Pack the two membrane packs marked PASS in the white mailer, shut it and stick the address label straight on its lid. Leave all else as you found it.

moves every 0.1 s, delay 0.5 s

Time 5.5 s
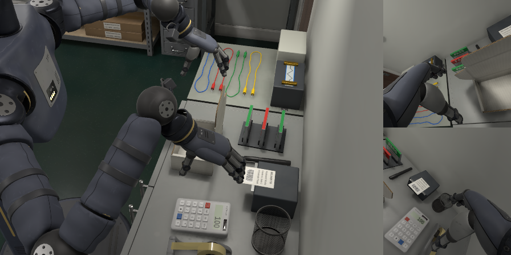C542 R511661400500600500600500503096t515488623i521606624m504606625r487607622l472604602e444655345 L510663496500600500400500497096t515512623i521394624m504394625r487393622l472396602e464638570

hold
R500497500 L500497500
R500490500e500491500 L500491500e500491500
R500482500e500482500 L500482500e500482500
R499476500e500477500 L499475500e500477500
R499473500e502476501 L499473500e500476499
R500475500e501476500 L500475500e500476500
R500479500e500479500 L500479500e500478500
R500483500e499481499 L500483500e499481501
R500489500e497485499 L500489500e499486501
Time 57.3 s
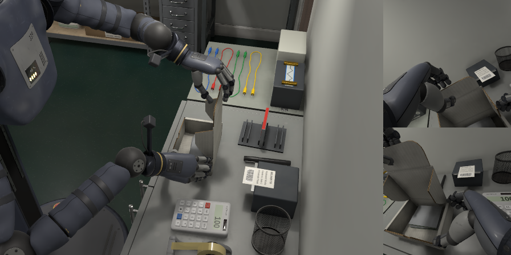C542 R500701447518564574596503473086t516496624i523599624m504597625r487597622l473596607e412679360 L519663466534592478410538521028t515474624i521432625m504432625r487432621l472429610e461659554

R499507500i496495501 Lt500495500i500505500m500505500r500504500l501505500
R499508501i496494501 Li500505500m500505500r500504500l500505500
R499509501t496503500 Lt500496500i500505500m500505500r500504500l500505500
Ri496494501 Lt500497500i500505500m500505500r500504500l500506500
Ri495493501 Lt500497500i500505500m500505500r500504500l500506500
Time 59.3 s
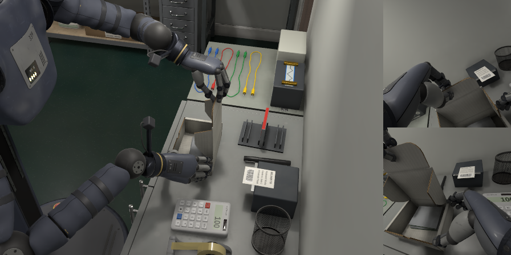C542 R501700447519564575596502474086t516496624i521598625m504597625r487597622l473596607e411679360 L518663466533592478410538521000t515462624i520449625m504448624r487449623l472446610e461659555

L494503502497499486500e486510511
L493504503496499483500
Ri496493501 L493504503495500483500
L494505502496500483500
Rt493505500 L496507502496499482500
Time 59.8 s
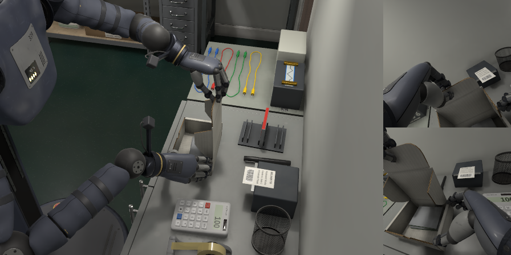C542 R500700447519563575596502473084t515497625i521595626m504597625r487597622l473596607e411679360 L518663466538590477412542521000t515463624i520449625m504448625r487449622l472446609e461660555

Ri496494500 L498509501496499482500
Ri496495500 L500511501496499482500e478519503
L503514500495499483500e479518500
Ri496495500 L506518500496499484500t501486495r501505498l500502500
L508521499496499486500
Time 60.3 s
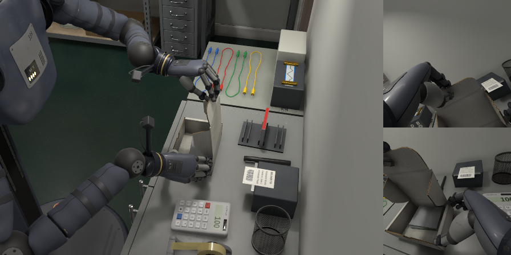C542 R500700447519563575596502473083t515498624i521594626m504597625r487597622l473596607e411679360 L514663467562573471429568517000t515463624i520448626m504448625r487449622l472445609e451667561

Rt493504500i496495500 L510522499497499489500t501488496r502506497
L511521498498500492500
Ri496496501 L511519498498500494500m501504498r502507497l501502499
Rm501499501 L512518498498500495500
Rt493503500 L512518498498500496500i500507497r501505497
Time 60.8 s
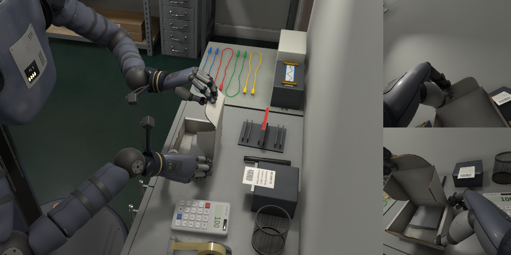C542 R500700447519563575596502474083t515498625i521595625m504597625r487597622l473596607e411679360 L515667467583545467456589510000t515461624i520448626m504448625r486449623l472446610e438678562

L511516498498499497500
Ri496497500 L508512499499499499500
hold
Rm501499500
Ri496498499
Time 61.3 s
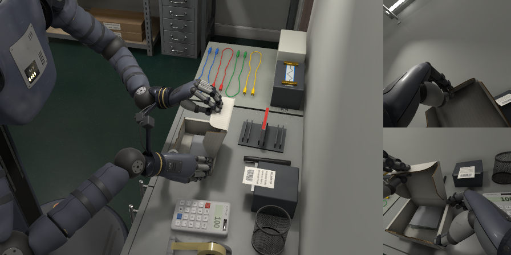C542 R500700447519564575596502473083t515498625i521595626m504597626r487597622l473596607e411679360 L519674466588532465469595508000t515463624i521449625m504448624r488449622l473448609e435682558

L503505500t501489496i499505498m500503499r500503498
Rt492502499i496499499 L502498500501501505500t500496499i500502500m500501500r500501499
L500490500502502508500t500501500i500499500m500499500r500499500l500499500
Ri496499500m500499500 L498485501503503510500t500502500i500498500m500498500r500498500l500498500e507489512
L497485500504503513500t500504500i500497499m500496500r500496500l500496500
L497489500505501515500t500505500i500496500m500495500r500495500l500495500
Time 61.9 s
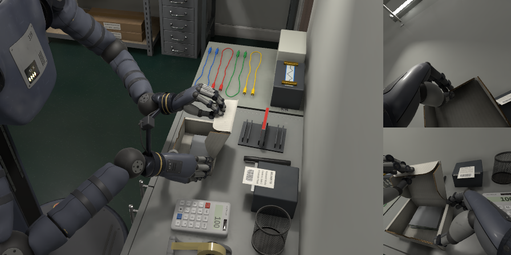C542 R500700447519564575596502473083t515498625i521595625m504597625r487597622l473596607e411679360 L520676466589529466472596507000t515463624i521449625m505447625r488448622l473448609e435683557

Ri496500501 L496494500506500517500t500511500i500486500m500488501r501488500l499485501
L495499500506500518500t500517500i500480500m500485500r500479500l498482501
R500510500 L496500500506501519500t500523499i500477500m500475500r500475500l500478502
Rt492502500i496501500 L500500500506500519500t500524500i500474500m500474500r500474500l500477499
Ri496501499m500501500 L503501500506500518500t500516500i500481500m500480500r500482500l500481498e523479498
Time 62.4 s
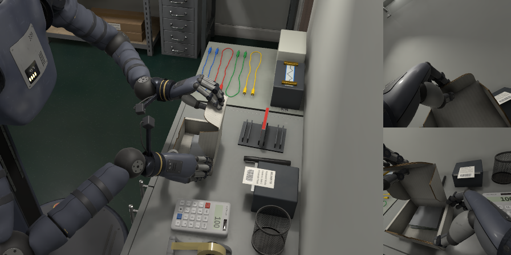C542 R500700447519564575596502473083t515497624i521595625m504596625r487597622l473596607e411679360 L518670466581548465454588514007t515467625i521445625m504444625r487444622l473444609e439677562

L504501498506500518500l501489497
Rt492501500 L505501499506500519500l500495498
L505501498505500519500
Ri496502499 L505502498506500518500l500500501
L505505498507500518500
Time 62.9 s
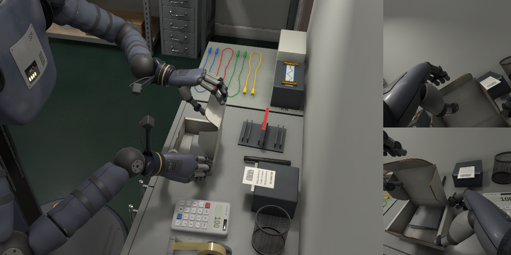C542 R500700447520564575596502473082t515498624i521595626m504596625r487597622l473596607e411679360 L515670466560575472429566523069t515496625i521412626m504411625r488411622l472412609e449668562

Rt493500499 L505508499508500517500
L505512500509499516500
L505514501510499515500l500499500e515488485
L498512501509499514500e512490488
Rt493500499i496503500 L490507503507499511500l500499500
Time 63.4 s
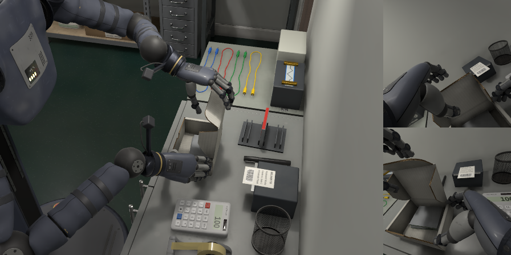C542 R500700447519564575596503473083t515498625i521595625m504596625r487597622l473596607e411679360 L516671466535592480413540528075t515498625i521408626m504408625r488407622l472407608e458661559

L482503505504500507500
L476500506502500505500
L471502507502500506500
Rt493499499i497503499 L469506507502500507500
L470511507503500507500i500502500
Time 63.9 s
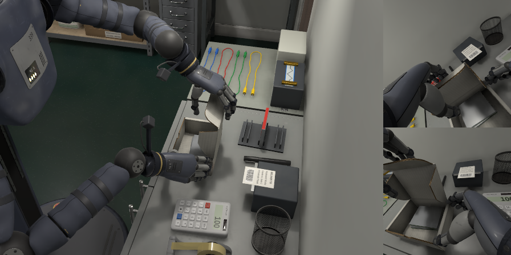C542 R500700447519564575596503473083t515498625i521595625m504596625r487597622l473596607e411679360 L515677467509600496405509531075t515498625i521408626m504408625r488407622l472407608e466655551

Ri497503498m501500500 L473515507503500508500i500503500
L479516505502500507500i500504500m499502500
L485514504501500506500
L492509502i500504501
L498504500501500501500
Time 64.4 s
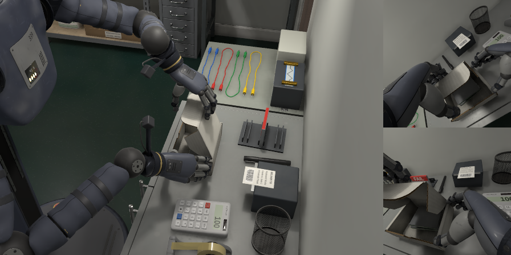C542 R500700447519564575596502473084t515498624i521596626m504597625r487597622l473596607e411679360 L498679471497600501405497531077t515498625i521406625m504407625r488407622l472407608e464657553

Ri496503500 Lm500502501
hold
Rm500500501 L502501500500500501500t500497500i500504500m501505500r500504500l500504501
L507503498500500502500t500490500i500510500r500510500l500505501e503496498
L512505496501500504500i500509500l500505501
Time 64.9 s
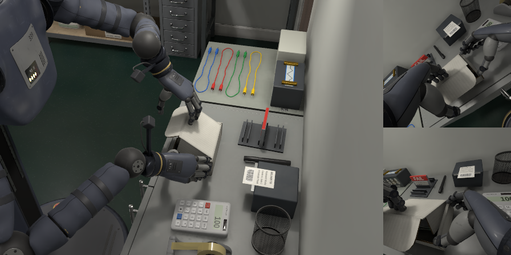C542 R500700447519564575596503473084t515497624i521596625m504597625r487597622l473596607e411679360 L490684473489599503405489531075t515498625i521408625m503408625r488407622l472407608e462659555

L514506496501499504500t500497500i500504500m500505500r500505500l499502500
L512506497t500497500i500502500m500505500r500502500l499500499
L508505498498499498500t500500499i500501500m499500500l499499499
Rm501499500 L504505499495500493500t500495500i500504500m500499500l499498498
L502506500492500489500t500490499i500506499m500502499
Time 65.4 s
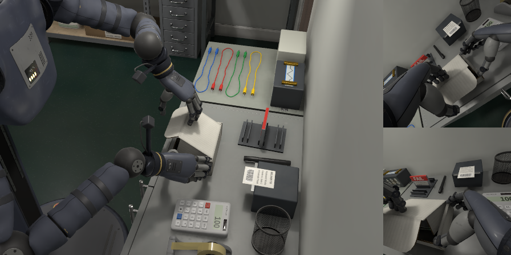C542 R500700447519564575596503473084t515498624i521596625m504597626r487597622l473596607e411679360 L492684472488599504406487530064t515493625i521415626m504412625r488414622l473414610e462659554

L502507500490500488500t500488499i500506499
L506508499492500490500t500503500i500498500m500503500
L511509497495500493500i500495501
Rt493499500 L515510496498500500500t500508501m500500501
L516510497501500505500t500504500i500498500
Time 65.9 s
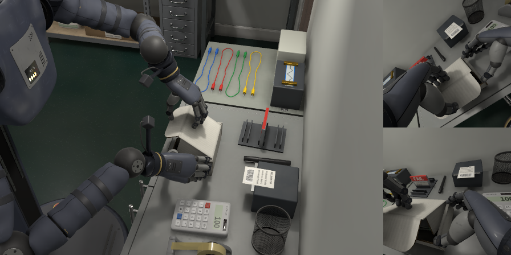C542 R500700447519564575596502473084t515497624i521596626m504597626r487597622l473596607e411679360 L496687471492600500405492530055t515488624i521419626m504415625r488417622l473417611e462659554

L513509497
L508510499500500500500t500498500i500501500
Rt498502500i499500500m500499500 L501512501498499494500t500495500
Rt499507501i500496501m500498500 L497512502497499489500t500493500
Rt500513501i499493501m500497500 L495511502497500489500t500491501
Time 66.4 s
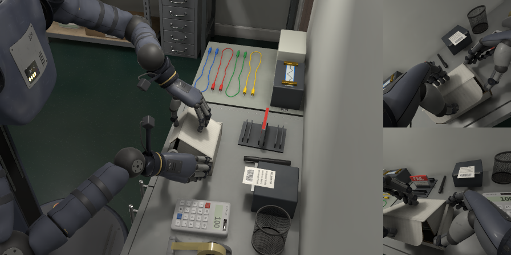C542 R500700447519564575596503473084t515498625i521596626m504597625r487597622l473596607e411679360 L501691469501600491405503530060t515493625i521418626m504418625r488417622l472415609e457663558

Rm500497500 L496511501497500492500t500495501r500503500l500503500
Rt498511501 L498510501t500493500i500503499m500504499r500506500l500506500
R501510501t498509501i498494501 Lt500491500i500505500m500505500
Rt498506500i498496500m500501500 Lr500501500
Rt498504500i498497500 Li500504500r500501500
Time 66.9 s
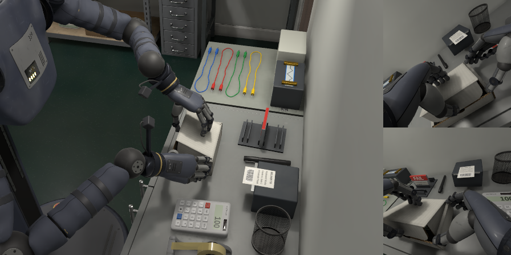C542 R500701447519564575596503473082t517499625i523596626m504595625r487597622l473596607e411679360 L501695469512599488406515529061t515494624i521418626m504416625r488417622l472415609e453666560

Rt497502500i497498500m500502500 Lt500494500i500503500m500503500
Rt497501500 L495507502504500502500t500498500i500501500m500501500
Ri497499500 L490506503507499503500t500501500i500499500m500499500r500499500l500499500
Rt497501500m500501500 L486505504508499504500e505498496
Rt497501500 L482505505506499505500t500501500e503498498
L479506506504500506500t500499500
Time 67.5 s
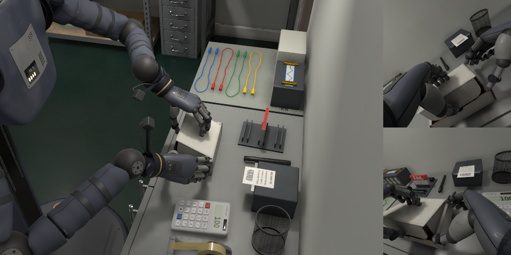C542 R500701446518564575596503474080t518500625i524596625m504594625r487597622l473596607e411679360 L501696469516598486406520529061t515493625i521418626m504415625r488420622l473421609e451667561

Ri498499500m500499500r500493500l500495502 L479508505503500506500i500507500m500505500r500502500
Rt494503501i500501500m500501500r501500500l500501499 L482511503502501506500i501508500m501506500
Rt493505501r500502500 L485513501502501506500i501510500
Rt493505501r500504500 L489515502502501506500t499494500i501505501m501502501r500498500l500494500
Rt493506500 Lt500492500
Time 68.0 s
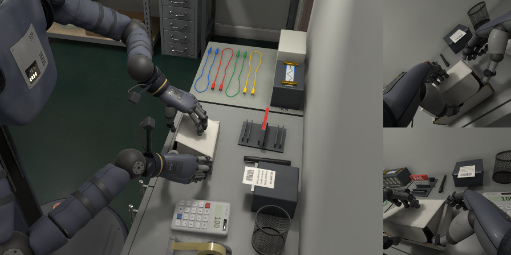C542 R500702447518564575596503474085t520495624i522595626m504596625r487597622l473596607e411679360 L495695471514599496405515529067t515493625i521411625m503410625r488418622l473420609e453667560

R501500500500500500500t492507500 L502500500500500500500t500493500m501505501
Rt492507500
Rt493506500
Rt493505500 Lt499494500l500501500
Li500505500
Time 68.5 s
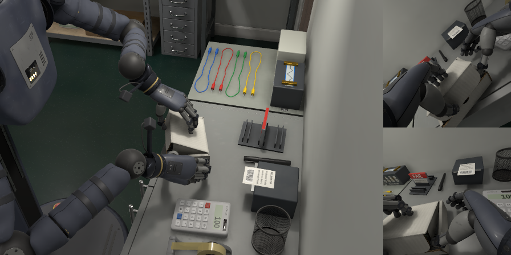C542 R500702447517564575596505474087t519494624i521596625m504596625r488597622l473593608e411679360 L490695473512599497405513529069t515491625i520406625m503407624r488417622l473417609e451667561

R501503498 L498504499501500503500
R501504498499500499500 L495509499502501506500
R501504497 L492515499502502508500
Rt494505501 L491518500502501508500t499497499i500507500m501504500
L492520500502501508500
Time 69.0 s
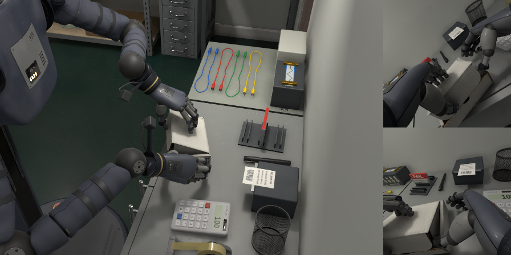C542 R500702447517564575596505474084t515497624i521596625m504596625r488597622l473594607e411679360 L491695472513599496405514529063t516489625i521410626m504411625r488417622l473415609e452667560

Lt500498499i501511501m501508501
R502503498t493504500 Lt500498500l500501500
R502499498 L494516499t500499500r500501500
R501493497t493503500 L494512499t499500500i501510501
R500486497 L494506499t500501500
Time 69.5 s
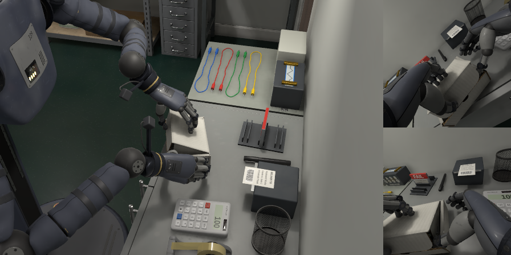C542 R500702448518564575596504473083t515498624i521596625m504596625r488597622l473594607e411679360 L490695472510599497405511529064t516486625i520405625m503407624r488416622l473415609e452668560

R498483497 L494503500
R498489499500500499500t501499500 L495503500t500501500
Rt505497500 Lm501504501
R501500501t506497500
R501500501t507498500 L499503501
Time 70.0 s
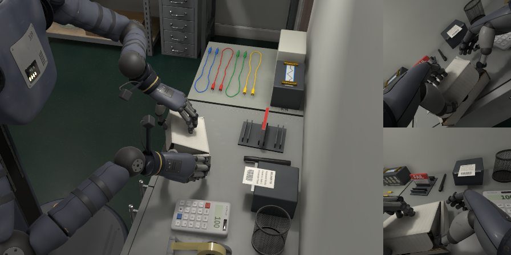C542 R499700447518564574596504473082t513499625i521596625m504596625r488597622l473594607e411679360 L490695472510599497405510529065t515486624i520405624m503406624r487416622l473416609e452668560

Rt507499500 Lt499496500
Lt499495500i500505500m500504500
Rt506500500
Rt505501500
hold
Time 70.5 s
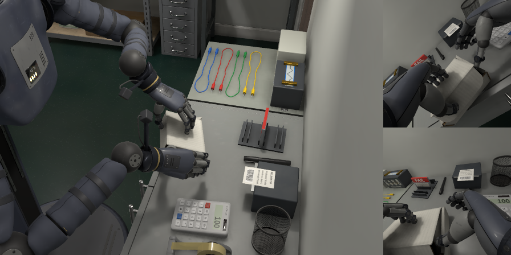C542 R499696446519565574596503473083t511498625i521596625m504596625r488597622l473594607e412678359 L488695472505600498405506530065t516491624i521410625m504411625r487417622l473416609e453667559

Rt505502500
R500500500 Lt499496500
R499501499500497501500 Lm501503500
R497503498500492501500t504503501 Li500504501
R496505500500487500500 Lt499496500
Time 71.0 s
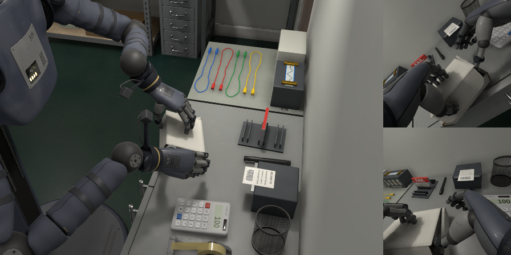C542 R499696447518565574596503473085t515496624i521596625m504596625r488597622l473594607e412678359 L488695472505600498405505530065t516491624i521411625m503411625r487417622l473416609e453667559

R496506503500484500500 L499503500t499497500
R497504503500485500500t498499500 Lt499495500m500502500
R498503503500489500500t497499500 Lt500493500i500505500m500503500r500501500
R499502501500494500500t497499500 Lt500492500
Rl499503499
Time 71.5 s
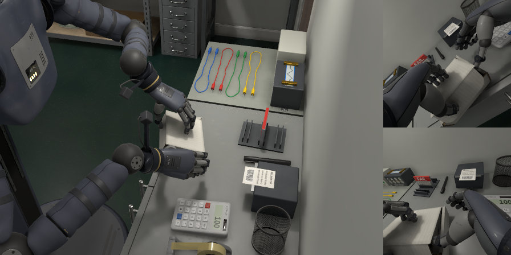C542 R498696446514565575598503479083t518498624i521596625m504596625r488597622l473594607e412676357 L488695472505600498405505530065t516491624i521411625m504411625r487417622l473416609e453667559

Lr500501500
Rt499500500 Lt499494500m500502500
Lt499496500i500503500m500501500
Lt499497500i500502500
R500501501 Lt499497500
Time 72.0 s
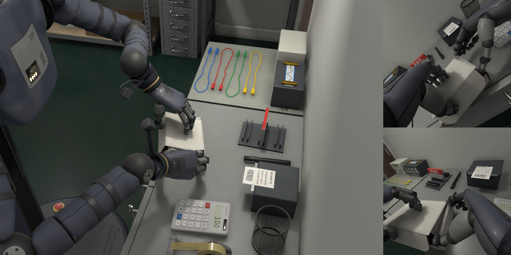C542 R496698448497564576600503501083t516498625i521596625m504596625r488597622l473595607e418667351 L488695472504600498405505530063t516491624i521412626m504413625r487417622l473416609e453667559

Lt499498500
R501501500
Lt499496500
Lt499494500i500503500
Lt499493500r500501500
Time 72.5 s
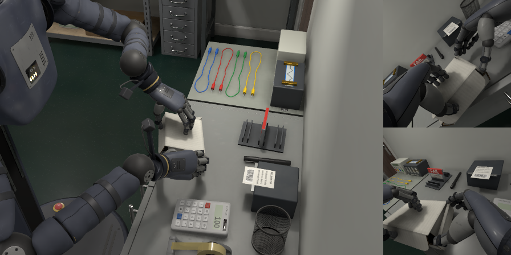C542 R496698448497565576600503501084t515497625i521596625m504596625r488597622l472597606e418668352 L488695472504600498405504530063t516491625i521413625m504413625r487418622l473416609e453667559

R499501501 Lm500502500
R499504502
R499506502 Lt499494500
R499506502
R499505501500501501500 Lt499495500m500501500
R500503501500502501500 L502501501500502501500
R502503501500503500500 L505501501500504501500t499496500
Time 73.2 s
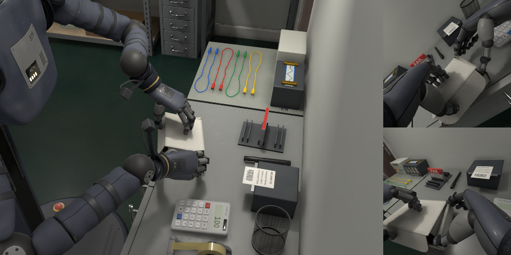C542 R496699448497565576600503501084t515497625i521596625m504597625r488597622l472597606e417668352 L488695472504600498405504530063t516491625i521413625m504413625r488419622l473416609e453667559

R503503501500505500500 L508501501500505500500
R504503500500506501500i498500500 L510501501500506500500i501501500
R504503499499507501500 L512501500500508500500t500497500
R505503499499508500500e495510508 L513501500501509500500
R505503499500509500500t498500500i498500500e495511509 L513501501500508500500t500498500
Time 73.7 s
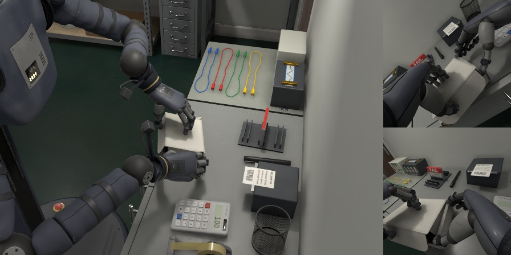C542 R496700448498564577600504499084t516497625i522596625m504597625r488597622l472597606e417669352 L488695472504600498405504531063t516491625i520413625m504413625r488419622l473416609e453667559

R505503499500508501500 L513501501500507501500
R504503500500507501500t497500499 L512501500500507500500
R504503500500506501500i498501499 L510500500500506500500t500497500
R503503500499504501500 L506501500500504500500t500494500i500502500
R502503499499503501500t497501500i497500500m500499500 L504501500500502500500t500493500
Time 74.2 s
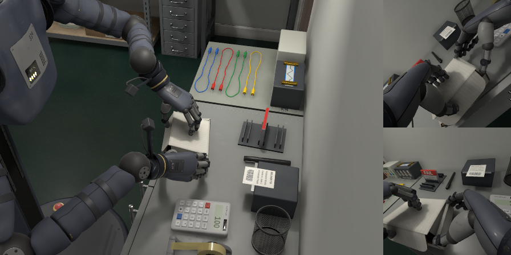C542 R498700448508564576599503487084t516497625i522596626m504597625r488597622l472597606e414675357 L494695473504600499410504544063t515492625i521413625m504414625r488419622l473416609e453663563

Rt497501500
Lt500494500
Lt500496500i500501500
hold
R501505499 Lt500497500
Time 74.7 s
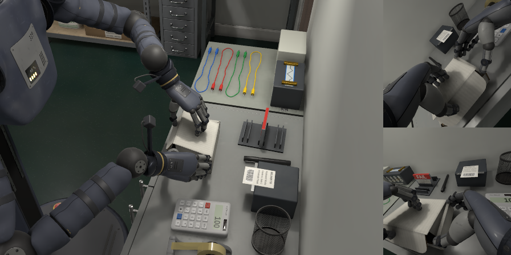C542 R500700448516565575597503477085t516497624i521597625m504597625r488597622l472597606e412679360 L498695473503600498415504552063t515492625i521414625m504414625r488419622l473416609e454661564

R501506499i498499500
R500507499 Lt500498500i499500500
R500508499t497501501
R501508499 Lm500499500
hold
L502501500i501500500
Rt495502500i497499500 Lt500496500i501501500
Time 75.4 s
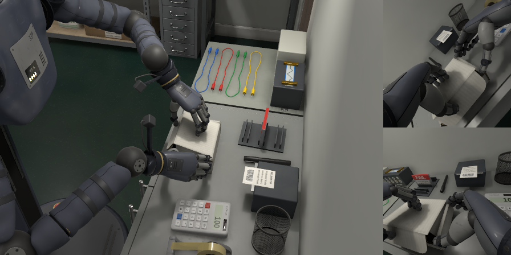C542 R500700448517564575597503476084t516497624i521597625m504596625r488597622l472597606e412679360 L498695473503600498415504552063t515492625i521414625m504414625r488419622l473416609e454661564

Lm500501500
R500508499t495502499 L500498499t500491499i500503500m500502500
R500509499i496499500 L498494499500498501500
L497490499499495502500t500491500i500504500m500502500r500501500l500501500e504496498
Rt494502500 L498490498498491503500t501492500i500504500m500503500l500503500
R501509499 L498491497497489504500t500503500i500502500m500503500r500498500l500499500
R501510499 L498491497497488504500t500505500r500498500
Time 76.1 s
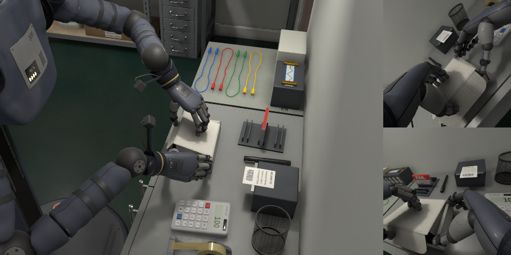C542 R500700448517564575597503476084t516497625i522596625m504596625r488597622l472597606e412679360 L498695473503600498415504552063t515492625i521414625m504413625r488419622l473416609e454661564

Ri496498500 L499493498498491504500t500507500
R500510499499500502500t493502500 Lt500503500
L501500500t500501500
Lt500499500
hold
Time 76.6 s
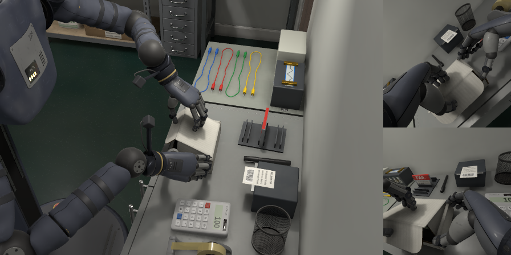C542 R500700448517564575597502476084t516497624i522597625m504596625r488597622l472597606e412679360 L496690472499600495408501540052t515485624i521419625m504418625r488419622l473417609e456661561

Rt492503500
Ri495498500 L501499500499497500500
Rt492503499 L500496500499494501500
Rt491503499 L500496499499494501500
hold
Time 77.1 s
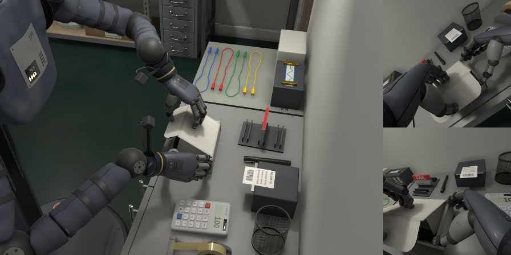C542 R500700448517563575597502476084t516497625i521597625m504596625r488597622l472597606e412679360 L496688472497600494406499535056t515489624i521419625m504418625r488418622l473416609e457661560

Rm501501500
R501510499i496497500
L501501500
Rt491503500
hold
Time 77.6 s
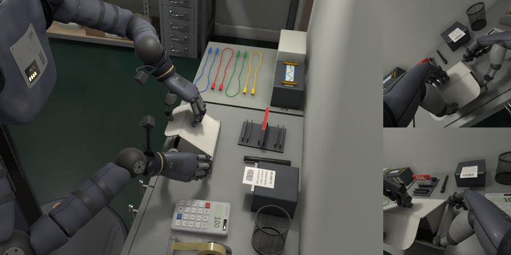C542 R500700448517563575597502476084t516497624i521597625m504596625r488597622l472597606e412679360 L495687471497600492404499528055t515489624i521419625m504418625r488418622l473416609e457662559

hold
Rt490504500 Lm500501500
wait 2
L502504499499500497500
Rt490504499 L503506499498500493500
L507508498498499494500
Rt490505499 L512509498499499497500
Rm501501500 L515509497500500501500t500498500
Ri495496501 L516508497502500505500
L514506497502500507500t500495500
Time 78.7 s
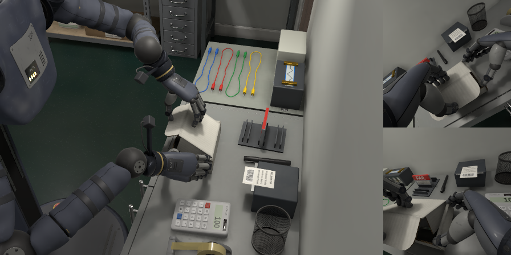C542 R500700448517563575597502476084t516497625i521596625m504596625r488597622l472597606e412679360 L495688471500600491404502528055t515489624i521419625m504418625r488418622l473416609e456663560

L511505498502500507500
Ri496496500 L507504499t500493500
Rt490505500 Lt500492500
hold
L502503500t500491500
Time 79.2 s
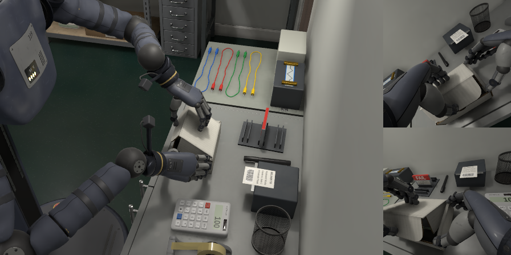C542 R500700448517563575597502476085t515497624i521597625m504597625r488597622l472597606e412679360 L500691470501600491404504528058t515492624i521419625m504418625r488418622l473416609e456663558

Lm500500501
Lt500491500
hold
Lt500491500
Ri496495500 Lm500501500
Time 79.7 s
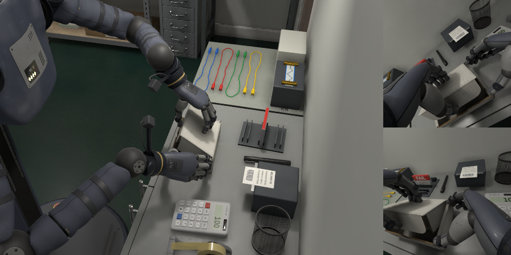C542 R500700448517563575597502476085t515497624i521597625m504597625r488597622l472597606e412679360 L503692470496600493404498528058t515491624i521419625m504418625r488418622l473416609e458663556

Rm502500501
Ri496495501 L501505500499500499500t501493499m500502500
Rt489505500 L499508501498500495500
L497511501497501492500
L496513502497500490500
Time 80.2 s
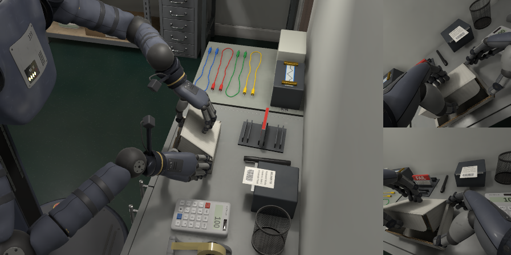C542 R500700448517563575597502476084t515497624i521597625m504597625r488597622l472597606e412679360 L503691470496600493404498528055t515488625i521419625m504417625r488418622l473416609e458663556

L495513502497500491500t500495500
L495513501498500493500
Ri497496500 L497511501499500496500
Rm501500500 Lm500503501
R501510499
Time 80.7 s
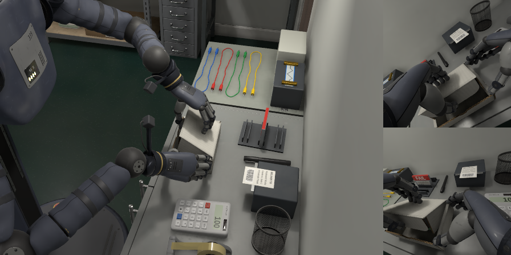C542 R500700448518563575597502475084t515497625i521596626m504596626r488597622l472597606e412679361 L502693470505599489405508529054t515487624i521419625m504418625r488418622l473416609e454665559

L501505500m500504501
Rt489505499
L499505501502500502500t500499500i500496500m500500501r500496500l500498501
L496504502505499503500t500500499m500499500
Rm501500499 L493503503506499503500t500500499l500498500e507496496
